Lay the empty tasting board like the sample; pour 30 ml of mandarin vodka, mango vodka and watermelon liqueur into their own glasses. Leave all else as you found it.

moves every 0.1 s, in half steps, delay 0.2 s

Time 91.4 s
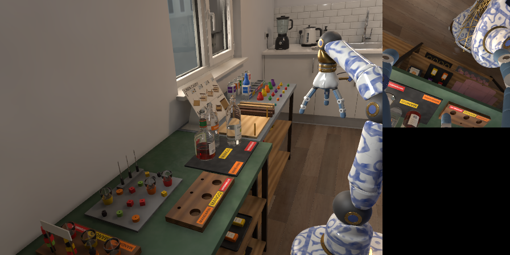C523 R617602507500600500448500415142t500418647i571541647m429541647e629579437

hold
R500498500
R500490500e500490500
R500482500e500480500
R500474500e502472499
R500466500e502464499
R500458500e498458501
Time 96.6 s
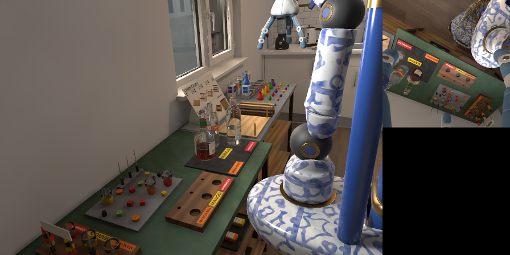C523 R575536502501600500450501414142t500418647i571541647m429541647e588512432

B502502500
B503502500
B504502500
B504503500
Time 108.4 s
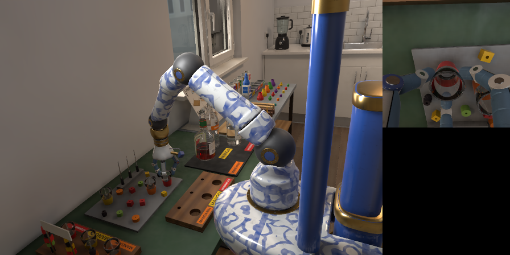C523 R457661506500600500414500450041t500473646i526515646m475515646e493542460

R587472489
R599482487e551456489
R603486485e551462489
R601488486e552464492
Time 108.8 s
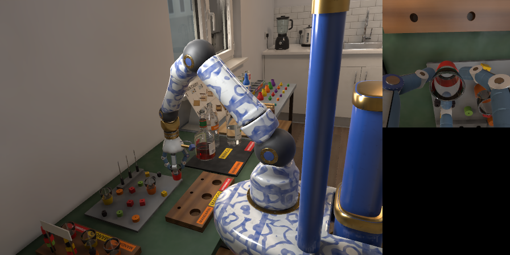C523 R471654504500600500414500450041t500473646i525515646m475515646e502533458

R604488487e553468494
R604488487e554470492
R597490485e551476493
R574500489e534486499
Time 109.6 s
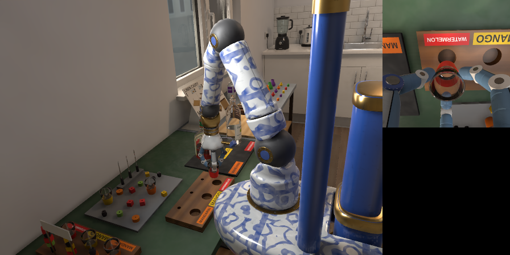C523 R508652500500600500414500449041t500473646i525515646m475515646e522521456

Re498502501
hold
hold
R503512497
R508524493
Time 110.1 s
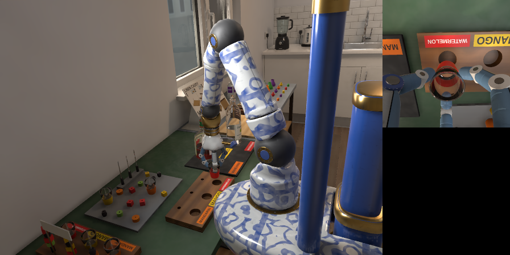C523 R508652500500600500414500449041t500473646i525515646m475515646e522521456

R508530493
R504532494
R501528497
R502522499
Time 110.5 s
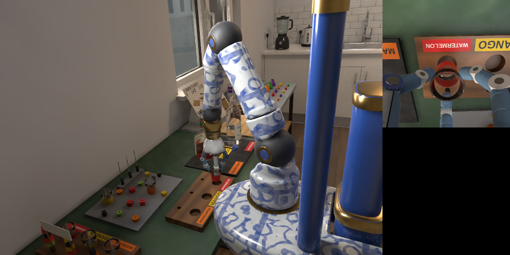C523 R509657498500600500414500449041t500473646i525515646m475515646e521523459

R502516499
R500510500
R498504501
hold
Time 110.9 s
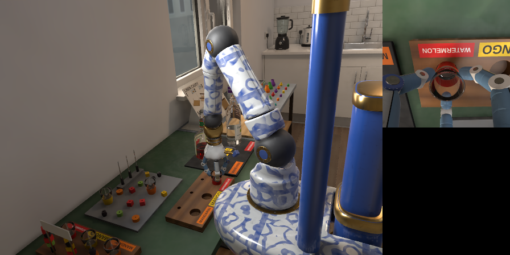C523 R510662498500600500414500449041t500473646i525515646m475515646e519526464

hold
Rt500504498i494497498m505497498
Rt500501500i499500500m501500500
Rt500499500i501500500m499500500
Rt500499500i501501500m499501500
Rt500498500i502501500m498501500
Rt500497500i502501500m498501500
Rt500491500i507504500m493504500
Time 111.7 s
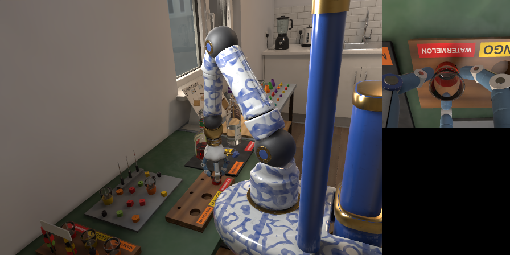C523 R509663498500600500414500449046t500471647i527516646m473516646e519526464

Ri506503500m494503500
Rt500494500
Rm498501500
hold
hold
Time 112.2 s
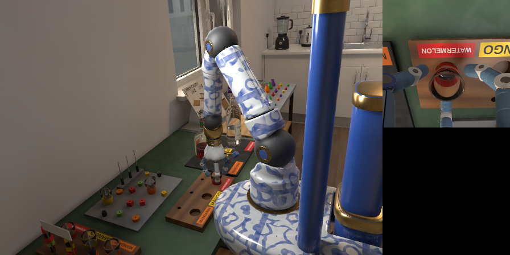C523 R509663498500600500414500449061t500461647i534519647m467519646e519526464

R500496500
R502492499
R499478498
R494456500
R468450499
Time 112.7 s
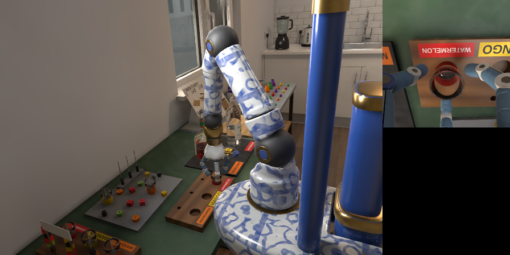C523 R509661498500600500414500449062t500461647i534519647m466519646e519526464

R427464498
R399480497498498501500
R391488496e452516483
R391492496501498502500e448520484
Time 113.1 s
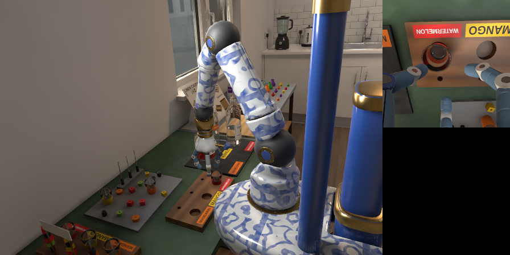C523 R498652498500600500414500449062t500461647i534519647m466519646e519522456

R389492496
R387492497501496502500
R389492498
R391492498
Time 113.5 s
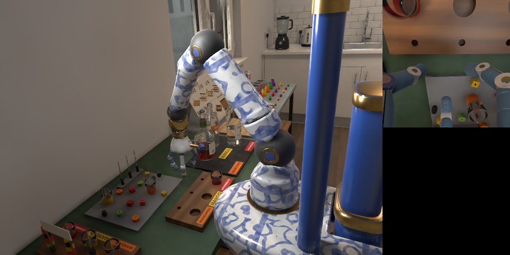C523 R474650496500600500415500448062t500461647i534519647m466519646e508527452

R391494496501498502500
R399494497
R418494497501498502500
R448496497
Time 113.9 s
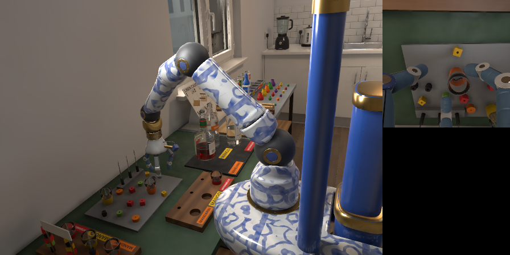C523 R449649495500600500416500446062t500461647i534519647m466519646e497534451

R478498499
hold
R501500502
hold
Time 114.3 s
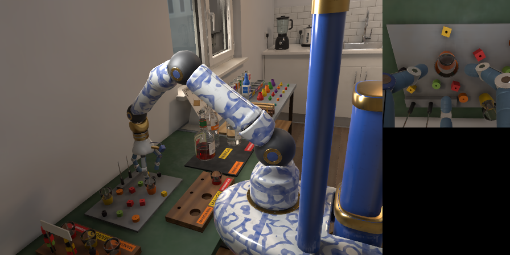C523 R440648494500600500416500446062t500461647i534519647m466519646e491539451

R502512499
R503532497
R503548497e480522503
R502554499
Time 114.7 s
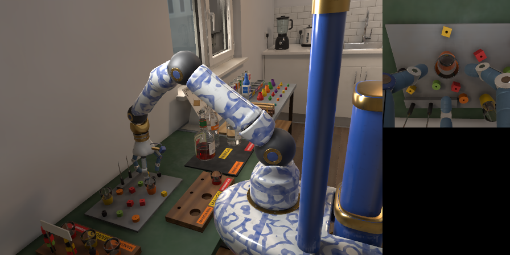C523 R440650494499600500416500446062t500461647i534519647m466519646e491539451

R502546499500498500500
R500530500
R500516500
hold
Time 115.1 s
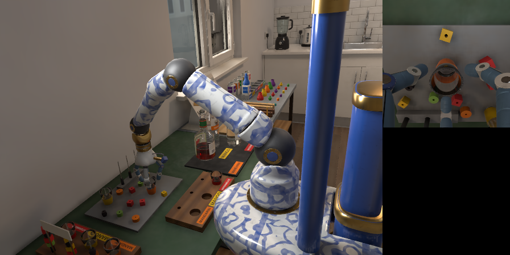C523 R440661494500600500416500445062t500461647i534519647m466519646e487544453

hold
R500500500
hold
Rt500505500i496498500m504498500
hold
Rt500505500i496498500m504498500
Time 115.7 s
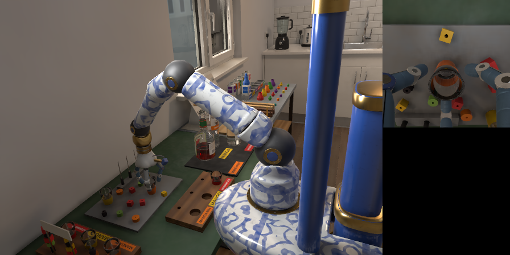C523 R440662494499600500416499445061t500461647i534519647m466519646e486545453

Rt500505500i496498500m504498500
Rt500505500i496498500m504498500
Rt500505500i496498500m504498500
Rt500505500i496498500m504498500
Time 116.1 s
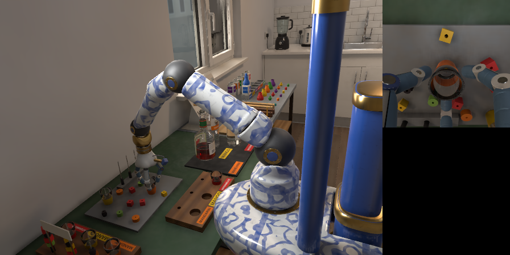C523 R440662494499600500416499445049t500468647i529517647m471517646e486545453

Rt500505500i496498500m504498500
Rt500499500i500499500m504497500
Rt500503499i497497499m503498499
Rt500507497i492495497m507496497
Rt500511496i487493495m510494495
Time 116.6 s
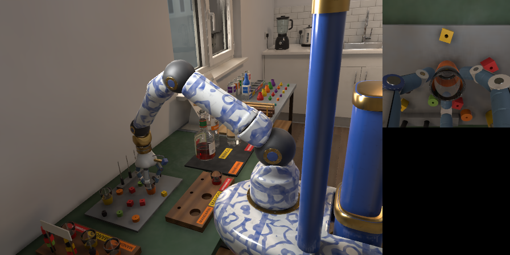C523 R440662494499600500416499445042t500472647i526516647m475515647e486545453

R503488497m510494496
R508466493t500509497i489493496
R526458476
R550468455
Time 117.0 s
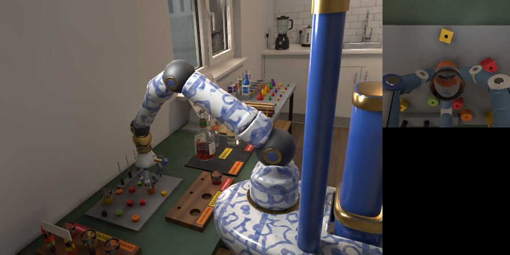C523 R441662494499600500416499445040t500473646i525515646m476514646e487545453

R566478439
R572484433
R574488432
R573490435
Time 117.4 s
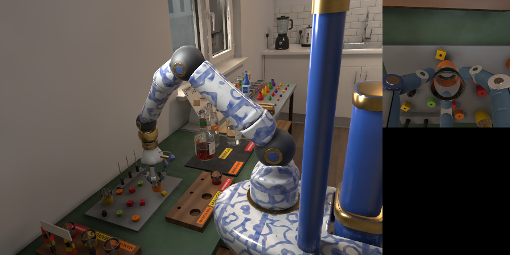C523 R450655485499600500416499445040t500473646i525515646m476514646e495534447

R571490435
R572490433
R570490433497502499500
R573490435
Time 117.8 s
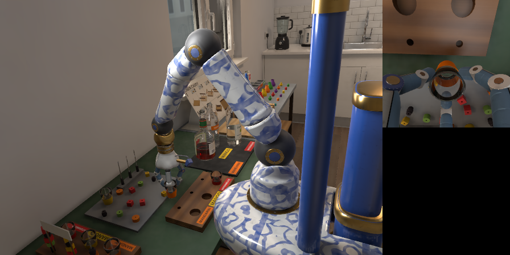C523 R467652471499600501416499445040t500473646i525515646m476514646e506524440

R561496445
R541508460
R522512478
R508506493
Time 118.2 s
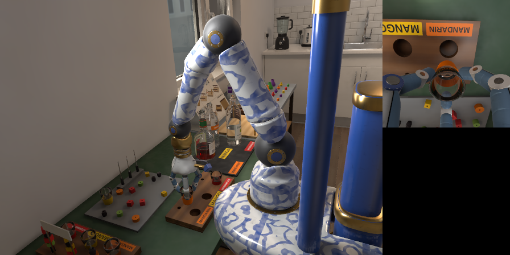C523 R482650457499600500416499446040t500473646i525515646m476514646e517517434

hold
hold
hold
R504512499e486506496
